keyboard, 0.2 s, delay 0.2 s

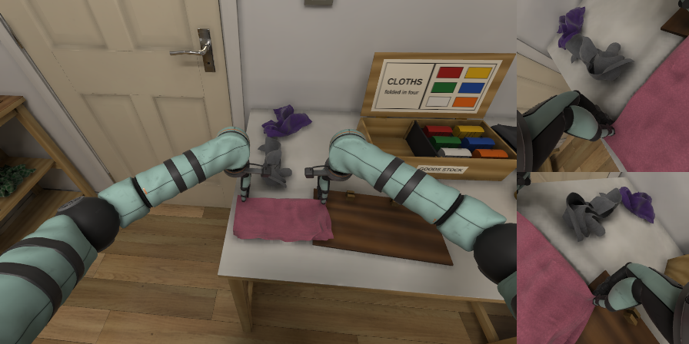R 168 535 395, -2 93 -37, 3 37 93, 0, tips 12 35 104, 18 42 106, 5 43 106. L -46 538 411, -4 93 -37, -10 -37 -92, 0, tips 12 -31 105, 18 -41 105, 7 -42 105. Base. Head 5 38. Camera 563, -1 73 68, 100 1 0

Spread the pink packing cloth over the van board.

R> d1 f3 w3 thumb -2 -17 9 index 2 15 7 middle 0 10 4 L> f3 w2 thumb -2 17 9 index 1 -15 7 middle -1 -9 3
